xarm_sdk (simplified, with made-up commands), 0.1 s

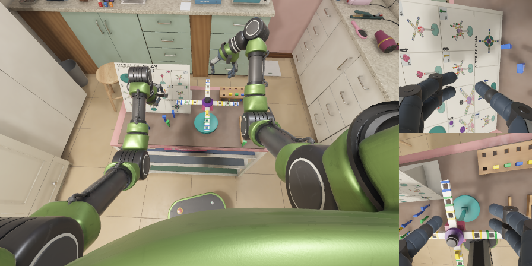R 675 -254 338, 9 13 -99, -29 -95 -15, 65, tips 0 -42 145, 12 41 147, -12 41 147. L 702 71 224, 58 -25 -78, -71 31 -63, 26, tips 0 22 145, 12 -21 147, -12 -21 147. Base. Camera 96 -15 934, 43 -10 -90, -22 -98 0
right.set_servo_cartesian([675.0, -253.9, 337.7, -171.6, -2.7, -17.4])
right.set_gripper_position(440)
right.move_thumb(0.0, -41.6, 145.0)
right.move_index(11.5, 40.9, 146.7)
right.move_middle(-11.5, 40.8, 146.7)
left.set_servo_cartesian([701.7, 71.5, 224.2, -140.9, 0.0, -113.8])
left.set_gripper_position(174)
left.move_thumb(0.0, 22.0, 145.5)
left.move_index(11.5, -21.0, 146.6)
left.move_middle(-11.5, -20.7, 146.6)
base.move(0.0, 0.0, 0.0)

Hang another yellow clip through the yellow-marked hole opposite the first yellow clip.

right.set_gripper_position(444)
right.move_thumb(0.0, -42.3, 145.1)
right.move_index(11.5, 41.5, 146.6)
right.move_middle(-11.5, 41.4, 146.7)
left.set_servo_cartesian([694.1, 93.8, 207.0, -144.3, 4.2, -125.4])
left.set_gripper_position(175)
left.move_thumb(0.0, 22.6, 145.6)
left.move_index(11.5, -21.1, 146.6)
left.move_middle(-11.5, -20.3, 146.5)
base.move(-0.1, -0.1, 0.0)
